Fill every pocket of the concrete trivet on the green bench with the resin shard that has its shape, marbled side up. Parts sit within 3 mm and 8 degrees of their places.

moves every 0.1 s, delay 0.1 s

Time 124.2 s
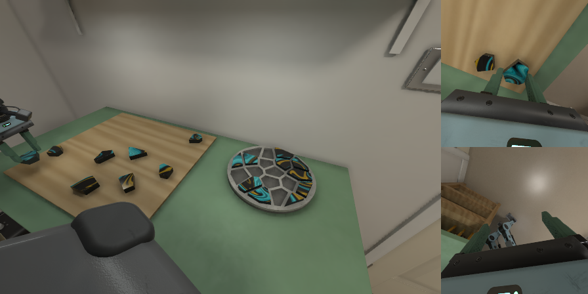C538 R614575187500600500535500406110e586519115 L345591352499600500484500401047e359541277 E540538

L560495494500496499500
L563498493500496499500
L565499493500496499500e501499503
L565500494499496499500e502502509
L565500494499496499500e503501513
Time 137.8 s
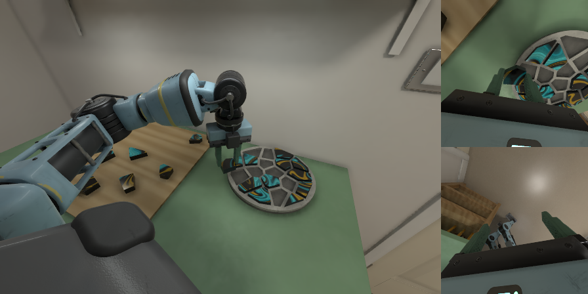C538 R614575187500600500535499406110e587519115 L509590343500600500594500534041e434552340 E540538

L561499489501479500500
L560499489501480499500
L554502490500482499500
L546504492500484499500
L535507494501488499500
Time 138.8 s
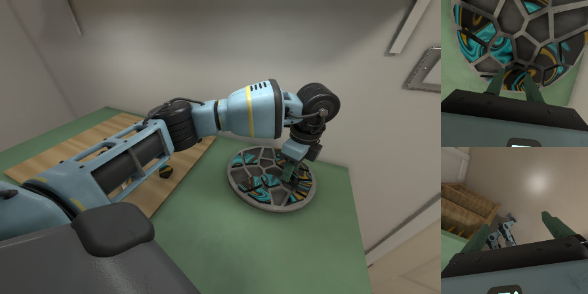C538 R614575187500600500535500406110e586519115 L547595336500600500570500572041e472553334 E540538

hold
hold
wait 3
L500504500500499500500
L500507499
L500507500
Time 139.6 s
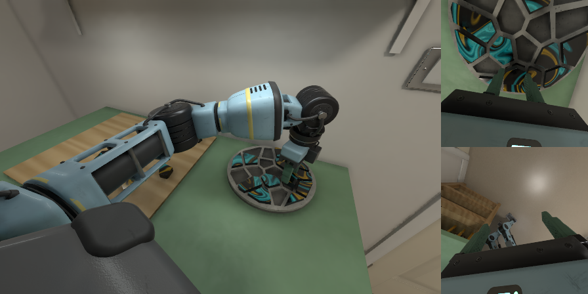C538 R614575187500600500535500406110e586519115 L547597336500600500569500572041e471554334 E540538

L500506500
L500505500
L500504500
hold
hold
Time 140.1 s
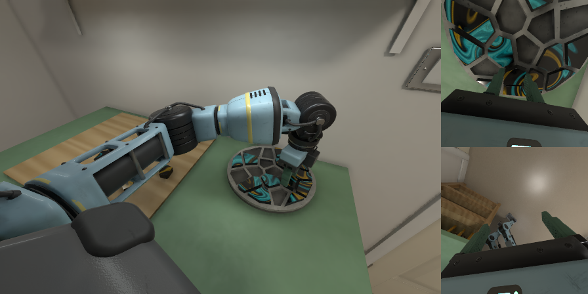C538 R614575187500600500535500406110e586519115 L547599336500600500569500572041e471555334 E540538

hold
L500500500500500500514
L500500500500500500507
hold
hold
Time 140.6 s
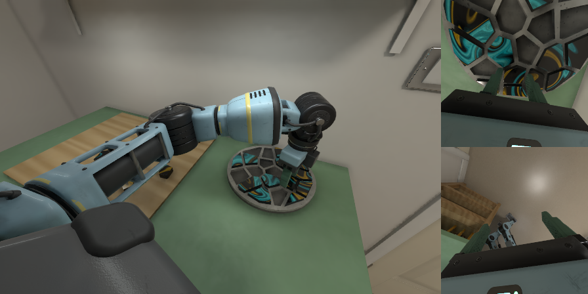C538 R614575187500600500535500406110e586519115 L547599336500600500569500572048e471555334 E540538

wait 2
L500495500
L499490501
L497485503500499500500
L493483506500497500512
L482485514500494500500
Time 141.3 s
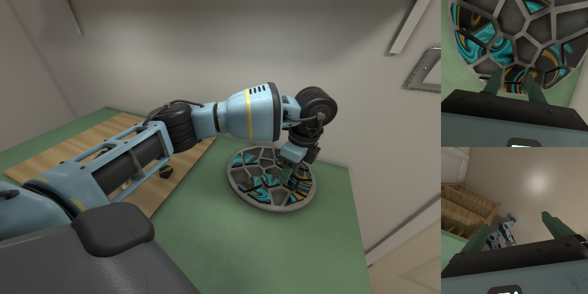C538 R614575187500600500535500406110e586519115 L546594337500600500568500573048e470552334 E540538

L471489522500491500500
L462492530500488500500
L455495536500486500500
L452499538499486500500
L452500538499486500500
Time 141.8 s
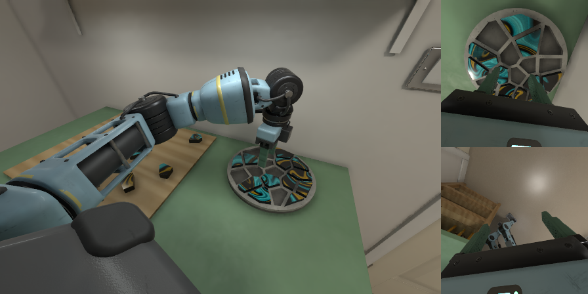C538 R614575187500600500535500406110e586519115 L526589352500600501551499586060e450552339 E540538

L452500538500485501500
L452500538500485501500
L452500538500485500500e465495499
L452500538501485500500
L452500538501485500500
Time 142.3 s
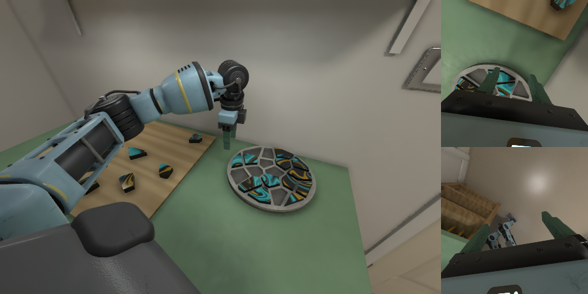C538 R614575187500600500535500406110e586519115 L499590373500600500525500597060e430551340 E540538

L453501537500485501500
L457502535500487501500
L464505530500489500500
L472510522500491500500
L481513515501494500500
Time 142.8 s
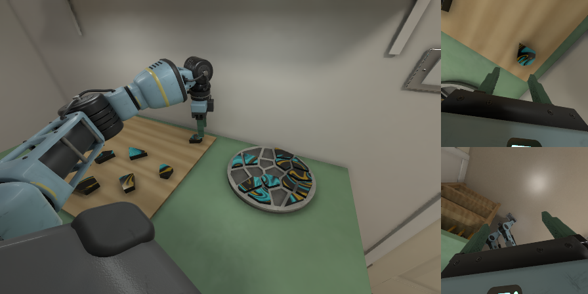C538 R614576187500600500535500406110e587519115 L476592391500600500500500600060e422551338 E540538

L489514509501497500500
L495513504
L499508501
L500504500500499501500
hold
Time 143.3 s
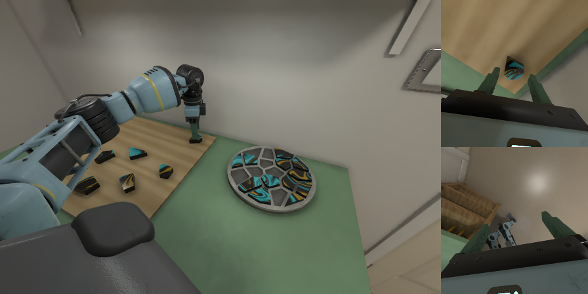C538 R614576187500600500535500406110e586519115 L471598394500600500496500600060e420553338 E540538

L501500500500500500500
L500500500
hold
hold
L500503500
L500507500
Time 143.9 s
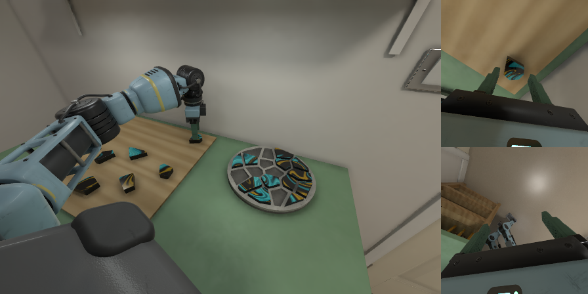C538 R614576187500600500535500406110e586519115 L471599394499600500496500600060e420553338 E540538

L500509500
L500508500
L500505500
L500503500
hold
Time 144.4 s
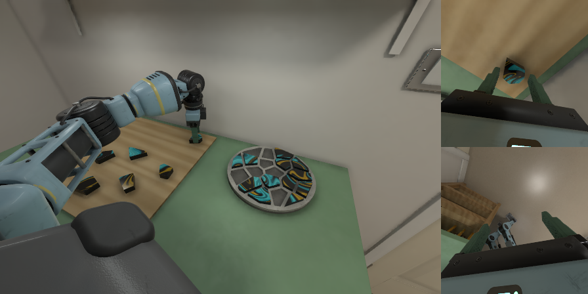C538 R614576187500600500535500406110e587519115 L471602394499600500496500600060e420555338 E540538

hold
L500500500500500500475
hold
hold
hold
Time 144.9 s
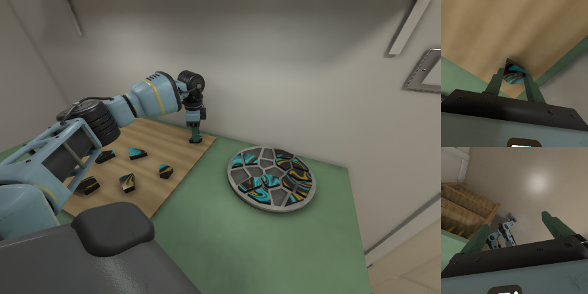C538 R614576187500600500535500406110e587519115 L471602394499600500496500600043e420555338 E540538

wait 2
L500493500500500500490
L501486499
L503482496500502500500
L507480491500505500500
L517481483500512500500
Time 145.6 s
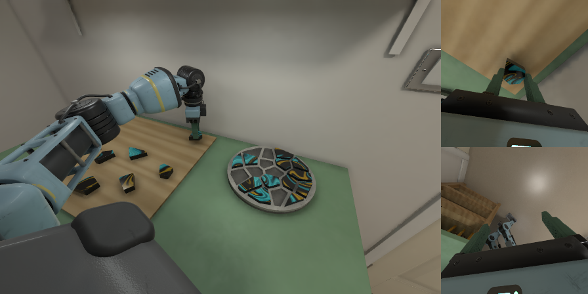C538 R614576187500600500535500406110e587519115 L472596393499600500498500600042e420552338 E540538

L528485474500518500500
L539491466500524500500e512495503
L546495460500529500500
L548498457499531500500
L548499457499531500500
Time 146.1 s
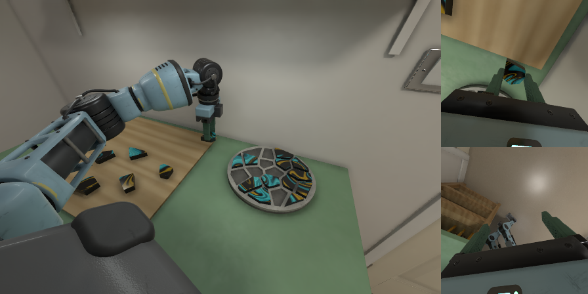C538 R614576188500600500535500406110e587519115 L492590376499600501540499592042e428551339 E540538

L548500457500531500500
L547500458500531500500
L543502462499528500500
L537503468499523500500
L528507475500517499500
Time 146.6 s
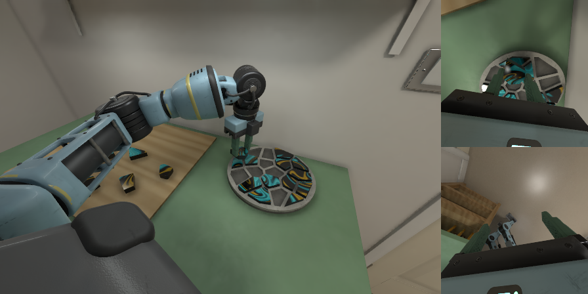C538 R614576188500600500535500406110e586519116 L518591354499600500583501556042e446553340 E540538

L520510482500512499500
L511511491500507500500
L505510496500503500500
L501506499500501500500
L500503500
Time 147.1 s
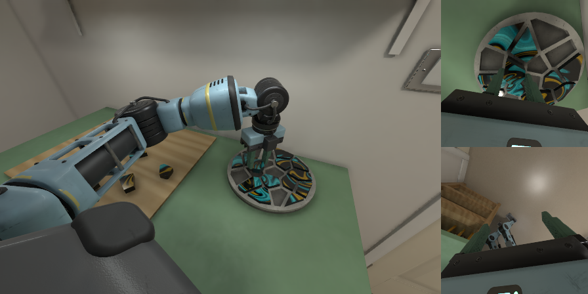C538 R614576188500600500535500406110e586519115 L526596347500600501591500541042e451555339 E540538

hold
hold
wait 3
L500503500
L500506500
L500508500
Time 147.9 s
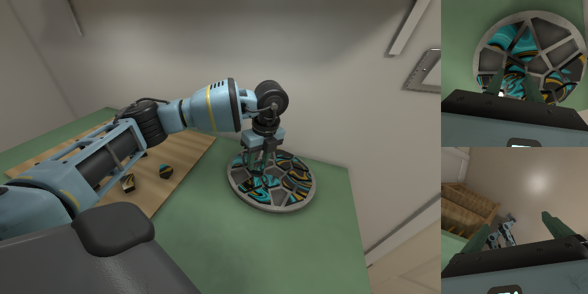C538 R614576188500600500535500406110e587519115 L526597347500600501591500541042e451556339 E540538

L500507500
L500507500
L500507500
hold
hold
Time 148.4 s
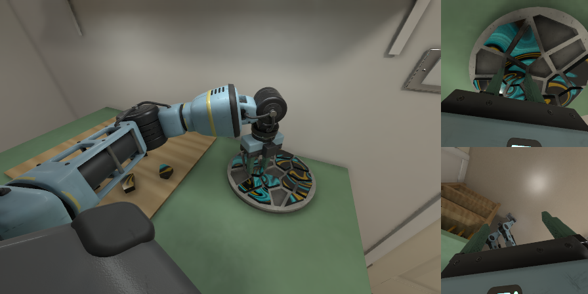C538 R614576187500600500535500406110e587519115 L526601347499600501591500541042e450557339 E540538

hold
L500500500500500500514
L500500500500500500507
hold
hold
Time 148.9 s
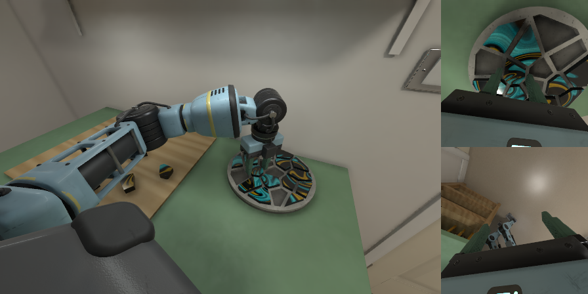C538 R614576188500600500535500406110e587519115 L526601347499600501591500541049e450557339 E540538

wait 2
L500495501e499493501
L500488500e499491501
L496483500
L490482499500499500508
L475484499500498500500
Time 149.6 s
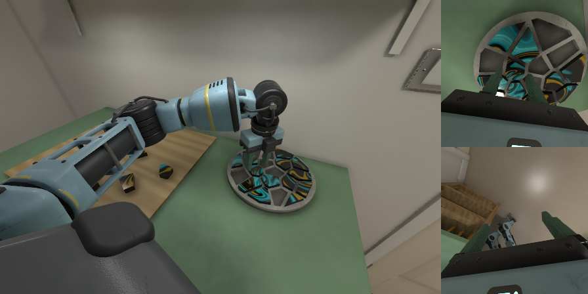C538 R614576187500600500535500406110e586519115 L524594347500600501591500541050e449553340 E540538

L461487497500497500500
L448492497500496500500
L438496496499495500500
L434498496499495500500
L434500495499495501500
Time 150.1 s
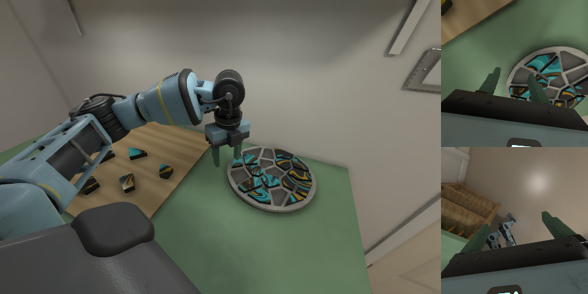C538 R614576187500600500535500406110e586519115 L494590345500600501588499548057e420552338 E540538

L434501495499495501500
L434501496500495500500
L433500496500495500500
L434500496499495501500
L434501495499495501500
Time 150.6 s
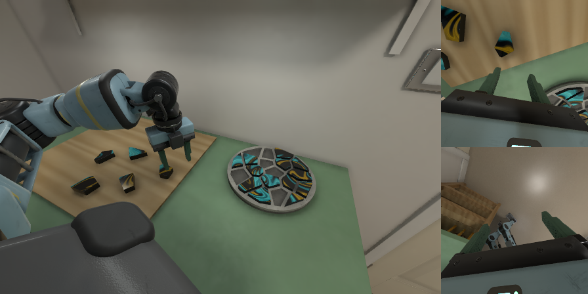C538 R614575187500600500535500406110e587519115 L458590342500600501582500557057e385548320 E540538

L436501496500495500500
L442502496500495500500e462487451
L450504497499496501500e472492458
L463509498499497500500e482494468
L474514499500498500500e488496477
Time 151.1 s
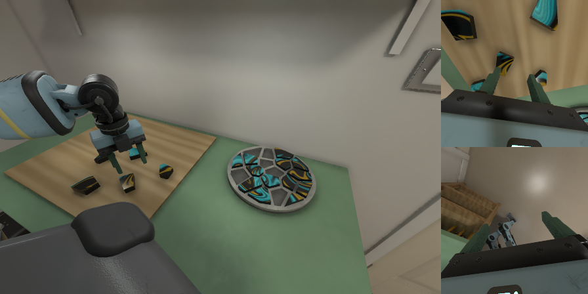C538 R614575187500600500535500406110e586519115 L428592340500600500577500563057e366541295 E540538

L485514500
L493512500
L497509499
L499504500
L500501500500499500500
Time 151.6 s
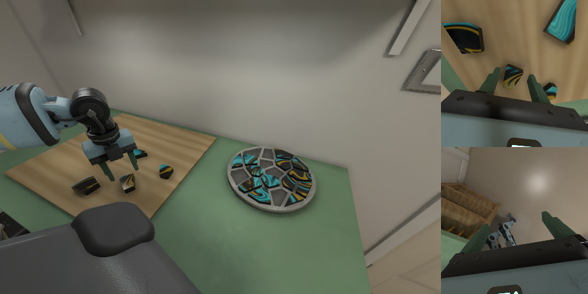C538 R614576188500600500535500406110e587519115 L424598340500600501577500564057e364541291 E540538

hold
hold
L501503500
L500507501
L500508500
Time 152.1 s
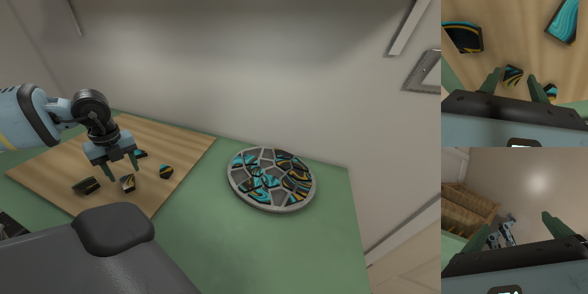C538 R614576188500600500535500406110e587519116 L424600340500600501577500564057e364541291 E540538

L500508500
L500505500
L500502500
hold
hold
L500500500500501500475
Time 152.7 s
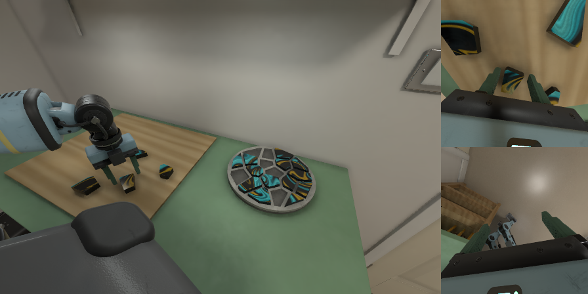C538 R614576188500600500535500406110e587519115 L424602340500600501577500564057e364541291 E540538

hold
hold
hold
hold
hold
L500494500500500501490
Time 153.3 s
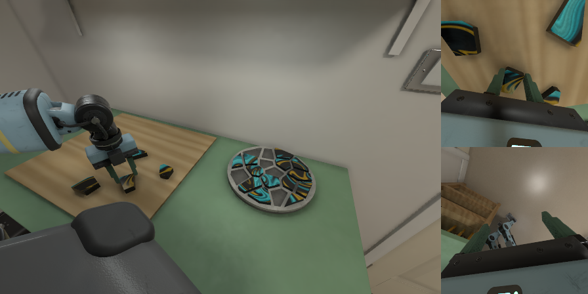C538 R614576188500600500535500406110e587519115 L424602340500600501577500564040e364541291 E540538

L500487500
L502482501500502500500
L506480501500506500500
L514482503500513500500
L522487505500521500500
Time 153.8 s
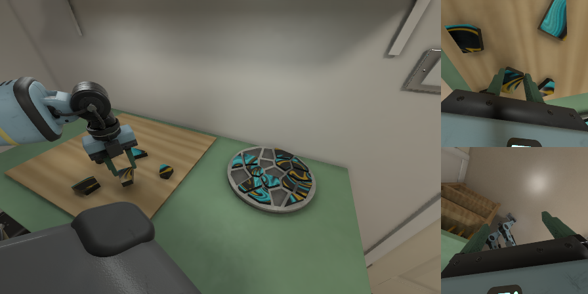C538 R614576188500600500535500406110e587519116 L427593340499600501583500555040e366541294 E540538

L529491507500529500500e515510528
L534495507500534500500
L537498508500536500500
L537499508500536500500
L537500507500536500500
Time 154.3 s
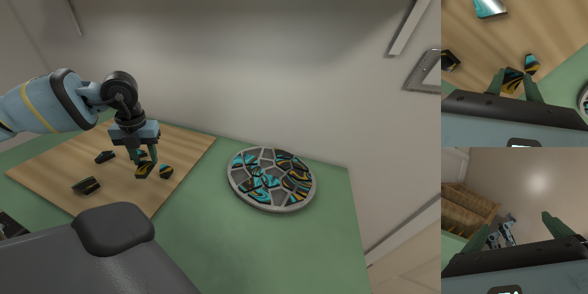C538 R614576188500600500535500406110e587519115 L445590345499600501600501495040e377545312 E540538

L537500507500536500500
L537500508500536500500
L537500508500536500500
L537500507500536499500
L537500507500536500500e533504521
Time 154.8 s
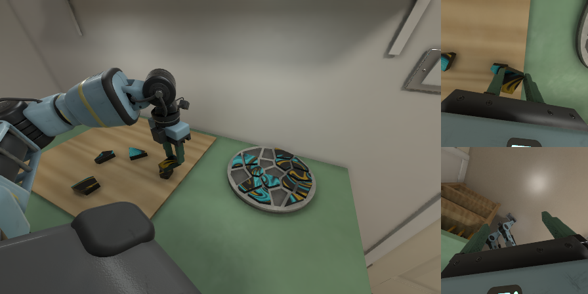C538 R614576188500600500535500406110e587519115 L466590349499600501573501432040e394550327 E540538

L537500508500537500500e534502519
L537499508500536500500
L537500508500536500500
L537500508500536500500
L537499507500536499500
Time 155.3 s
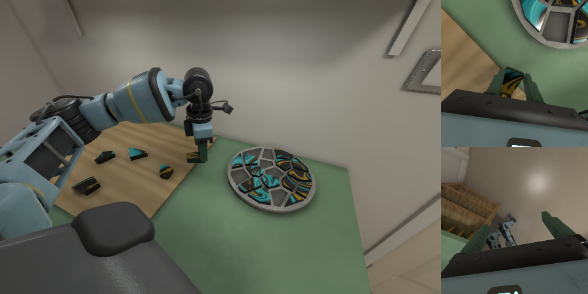C538 R614576188500600500535500406110e587519115 L487591354499600500512500401040e415553336 E540538

L537499507500536499500
L537500508500537500500e537497508
L537500508501537500500
L537499508501536499500
L537499507500536499500
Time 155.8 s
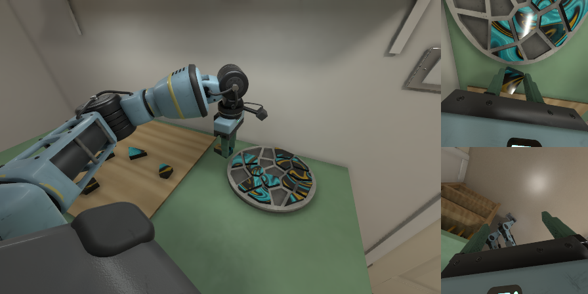C538 R614575187500600500535500406110e586519115 L507590358499600501445500417040e435551340 E540538

L536500507500536500500
L537500508501537500500
L537500508501537500500
L536500507500536500500
L533501507500532500500
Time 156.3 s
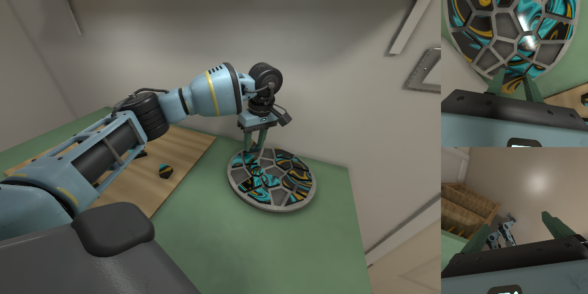C538 R614575187500600500535500406110e586519115 L528590362499600500404499472040e457549339 E540538

L528503506500528499500
L521507504501521499500
L515510503501515500500
L508511502500508500500
L504509501500504500500
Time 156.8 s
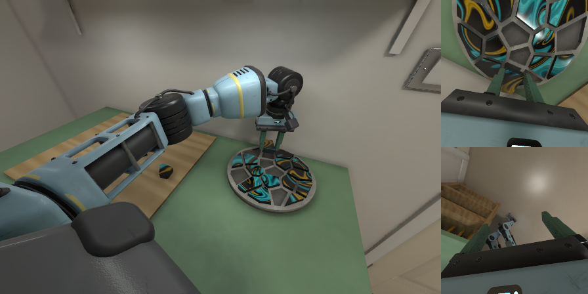C538 R614575187500600500535500406110e586519115 L538594365499600501400499508040e468550335 E540538

L501506500
L500503500
hold
hold
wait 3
L500504500
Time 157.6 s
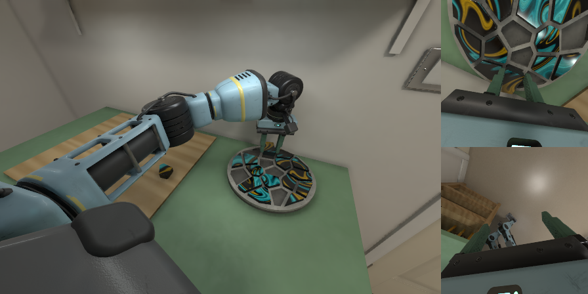C538 R614575187500600500535500406110e586519115 L539596365499600501400499509040e469550335 E540538

L500507500500499500500
L500508500
L500506500
L500504500
L500503500
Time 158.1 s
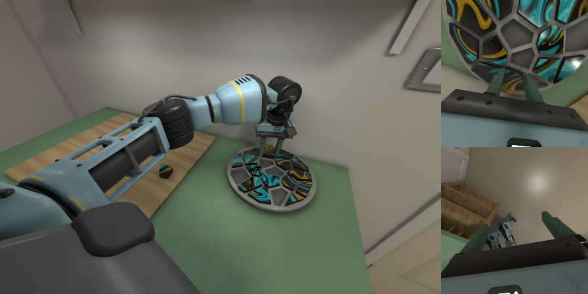C538 R614575187500600500535500406110e586519115 L539599365499600501400499508040e468552335 E540538

hold
hold
L500500500
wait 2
L500500500500500500514
L500500500500500500507
hold
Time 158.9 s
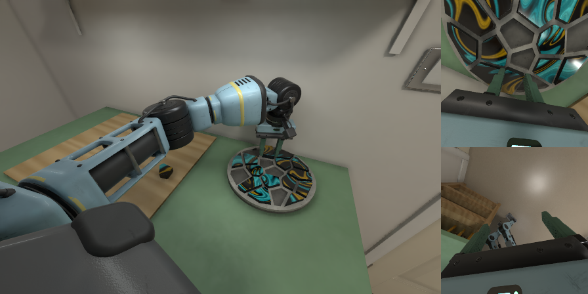C538 R614575187500600500535500406110e586519115 L539600365499600501400499508047e468552335 E540538

hold
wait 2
L500495500
L499489500
L496485499
L490483498500499500511
